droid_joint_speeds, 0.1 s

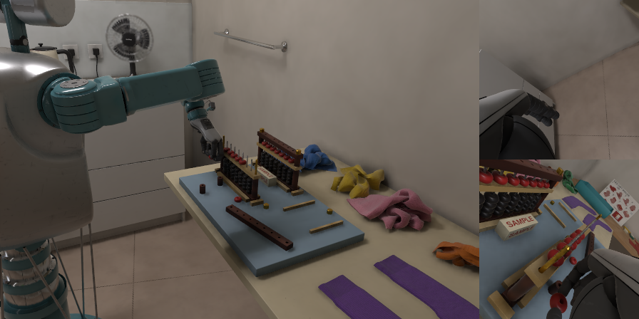R joints 107 20 -117 82 91 -103 164, 521 -218 884, 0 0 -100, -27 -96 0, 8, tips 18 30 106, 18 64 107, 7 44 67. L joints -24 45 20 144 39 -80 26, 317 345 825, -14 -1 -99, -99 0 14, 96, tips 15 12 123, 21 -106 124, 4 -106 125. Torso joints 258. Base. Camera -330 -959 1385, 74 54 -40, 61 -79 4

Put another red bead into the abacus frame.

[0.37, 0.24, -0.06, 0.54, -0.15, 0.06, -0.43, 1.00, 0.000, 0.000, 0.000, 0.000, 0.000, 0.000, 0.000, 0.001, -0.014, 0.00, 0.00, 0.02, 0.01, 0.01, -0.01, 0.00, 0.00, 0.000, 0.000, 0.000, 0.000, 0.000, 0.000, 0.000, 0.000, 0.000, -0.005, 0.000, 0.000, 0.00]
